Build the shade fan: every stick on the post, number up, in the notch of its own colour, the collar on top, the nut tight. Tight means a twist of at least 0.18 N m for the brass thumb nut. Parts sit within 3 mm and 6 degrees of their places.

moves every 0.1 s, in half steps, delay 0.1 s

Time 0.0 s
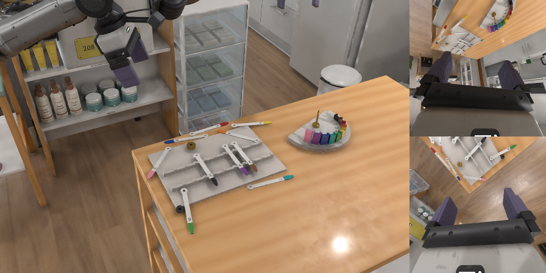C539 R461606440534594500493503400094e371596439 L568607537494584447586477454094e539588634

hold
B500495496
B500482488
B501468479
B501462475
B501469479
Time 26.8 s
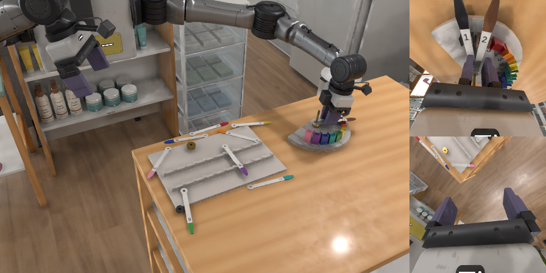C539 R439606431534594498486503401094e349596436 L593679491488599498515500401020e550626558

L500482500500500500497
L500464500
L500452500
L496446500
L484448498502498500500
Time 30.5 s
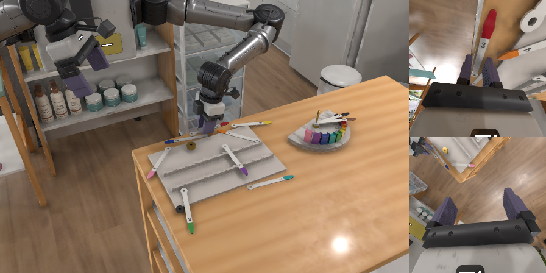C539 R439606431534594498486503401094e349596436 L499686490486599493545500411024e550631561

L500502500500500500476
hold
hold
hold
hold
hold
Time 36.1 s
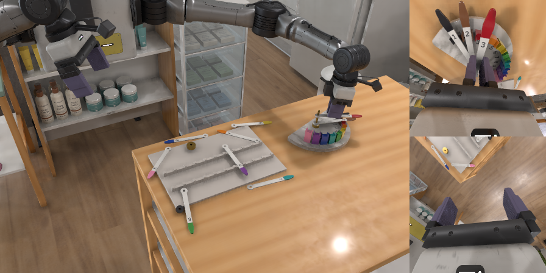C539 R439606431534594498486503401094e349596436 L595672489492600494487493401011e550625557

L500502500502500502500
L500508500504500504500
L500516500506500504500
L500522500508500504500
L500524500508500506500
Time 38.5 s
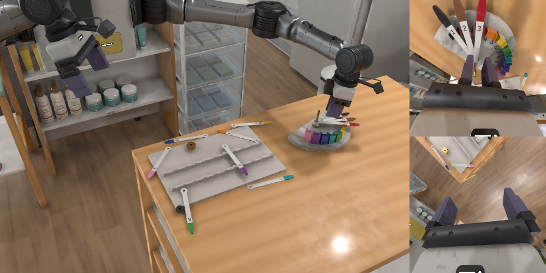C539 R439606431534594498486503401094e349596436 L593668488489599501474498403020e550624553

L448482492489584482500
L442494490489592476500
L444498490487592470500e504490554
L444502488489590466500
L444504488495588466500
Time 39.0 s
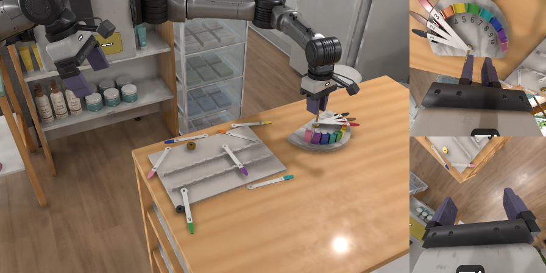C539 R439606431534594498486503401094e349596436 L579665485509599492413504450020e551621566

L442506488501590466500
L440506488505590468500
L440506490511590472500
L438508490517592477500
L440508490523592481500
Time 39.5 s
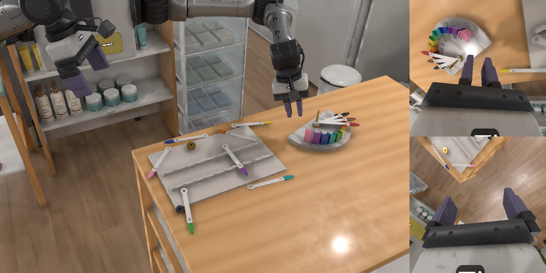C539 R439606431534594498486503401094e349596436 L565666483525595481407529521020e551621573

L440508492527592483500
L440506492529590483500e501498478
L438508494532590485500e501494474
L438508492532590485500
L436508492532590485500
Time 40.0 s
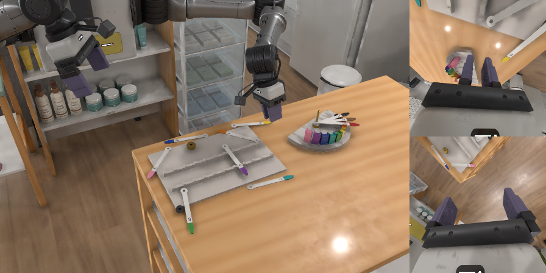C539 R439606431534594498486503401094e349596436 L547668481526595484468524592020e551621569

L438506492530586485500
L444506494528580487500
L458506495520560491500
L472504497512538494500
L488502498506518498500
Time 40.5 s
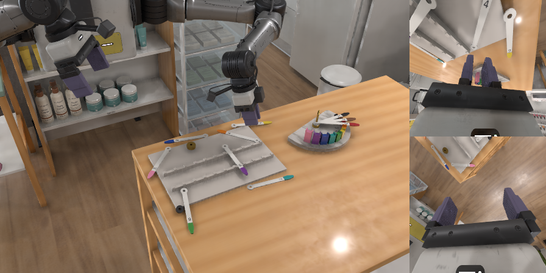C539 R439606431534594498486503401094e349596436 L533670479527595488534502594020e551622561

L496500498
L500500500500500500500
hold
L500500500
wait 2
L500512498502500508500
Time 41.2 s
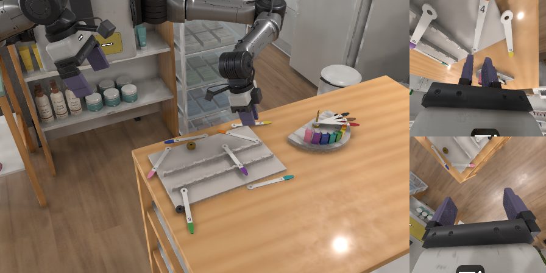C539 R439606431534594498486503401094e349596436 L532670479528595488539500592020e551622559

L500528494506500516500
L500546492509500520500
L500556492509500522500e498512486
L500554496507500518500e498510488
L502540498
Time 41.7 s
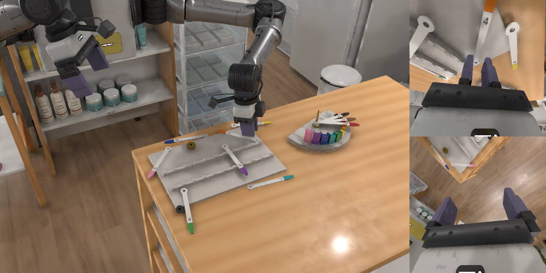C539 R439606431534594498486503401094e349596436 L532680477513599494539500592020e550625557

L500524500502500502500
L500514500
hold
hold
L500502500500500500480
hold
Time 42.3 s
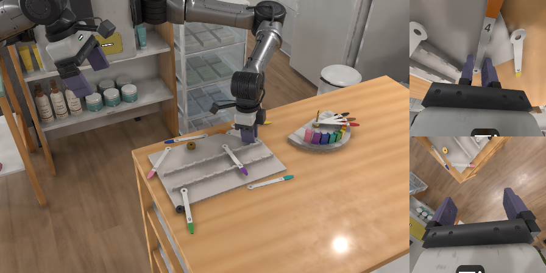C539 R439606431534594498486503401094e349596436 L532685477511599496539500592020e550626556

hold
hold
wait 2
L500500502
L500492502498500496500
L502478500498500492500
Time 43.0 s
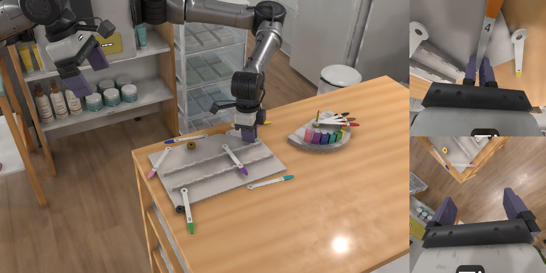C539 R439606431534594498486503401094e349596436 L532685477511599496539500592011e550626556

L504458498496500488500
L504446498494500486500
L502452500494500488500
L502466500496500492500
L500482500
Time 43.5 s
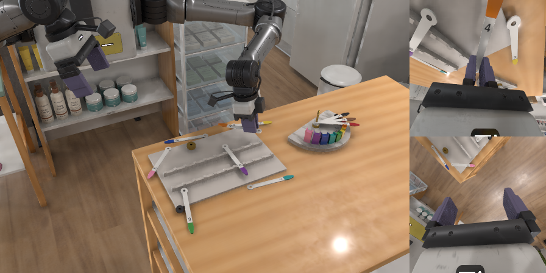C539 R439606431534594498486503401094e349596436 L533675477520598491539500592011e550623558

L500494500500500498500
hold
hold
L508500502498488502500
L520496503494472504500
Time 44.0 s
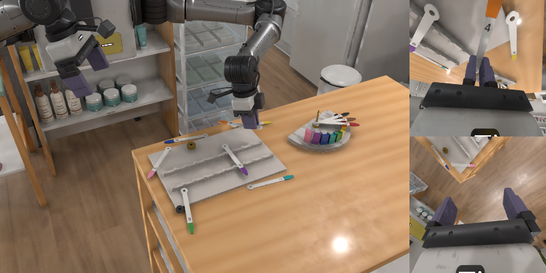C539 R439606431534594498486503401094e349596436 L533672477522597491539500592011e551623558

L536494505486448506500
L550490506478428509500
L560488510474414509500
L564488510470408511500
L562490508470408511500e501494532
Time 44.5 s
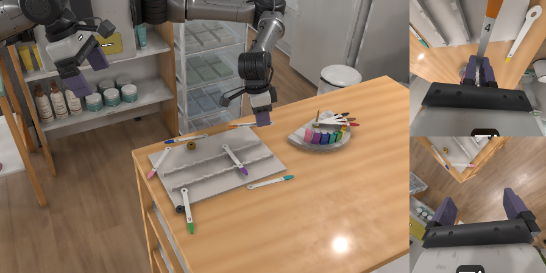C539 R439606431534594498486503401094e349596436 L541671478521597488497513599011e551623564

L562488508470408511500e501490530
L562488510472406513500
L562488512477406517500
L560490512483406523500
L558490512491408526500
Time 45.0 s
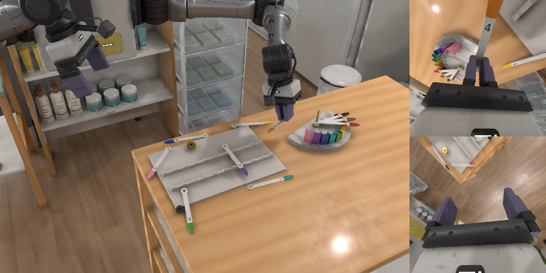C539 R439606431534594498486503401094e349596436 L560668481523596482418529550011e551621571

L556490512499408530500
L556490512505408534500
L556488514511408532500e501494460
L554488514515408530500
L556488512515406526500
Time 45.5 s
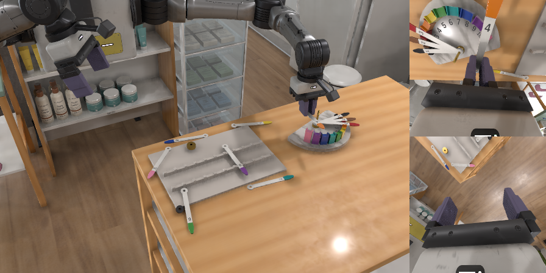C539 R439606431534594498486503401094e349596436 L575665484505600496405504469011e551621565

L554492512515408520500
L548494511514420512500
L538500509512438506500
L524510505506462502500
L512518504502482500500
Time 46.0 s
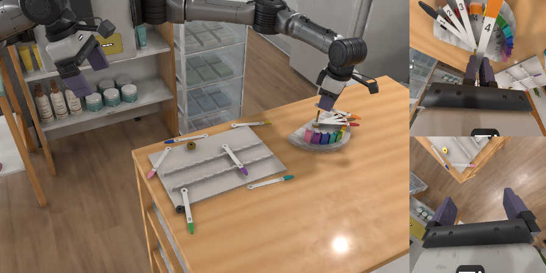C539 R439606431534594498486503401094e349596436 L587663487488599505448498415011e550621554

L504516502
L502512498
L500508498
L500506500
hold
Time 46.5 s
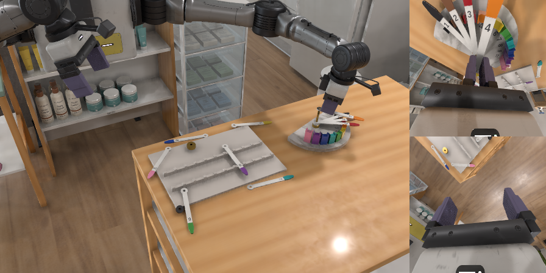C539 R439606431534594498486503401094e349596436 L589667487487599505459500409011e550623553

hold
L500500500500498500500
hold
hold
hold
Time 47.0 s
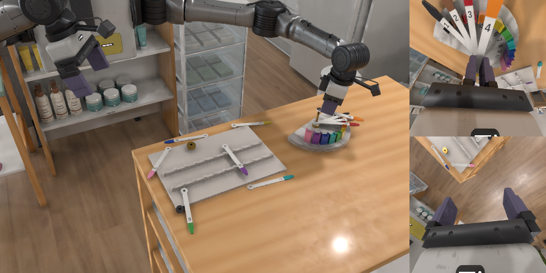C539 R439606431534594498486503401094e349596436 L589667487487599505460500408011e550623553

L500502500498500498500
L498506502494500494500
L498510502488502492500
L498512502484502491500
L498514502482500491500
L500514502
